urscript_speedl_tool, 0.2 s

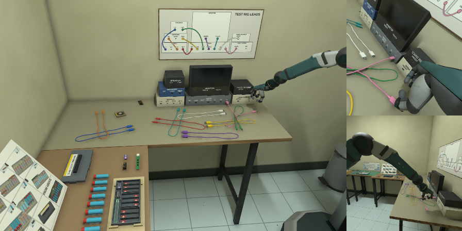R 548 722 1422, -10 100 -1, -45 -3 89, 12, tips 17 28 106, 17 66 108, 6 43 74. Base. Camera 1633, 1 51 86, 100 -2 0

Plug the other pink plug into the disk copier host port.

speedl(in_tool([-0.135, -0.008, 0.086, -0.02, 0.05, 0.27]), a=5)
rq_move(223)
set_thumb([0.000, 0.000, 0.000])
set_index([0.001, 0.006, 0.001])
set_middle([0.000, 0.000, 0.000])
set_base([0.000, 0.000, 0.00])
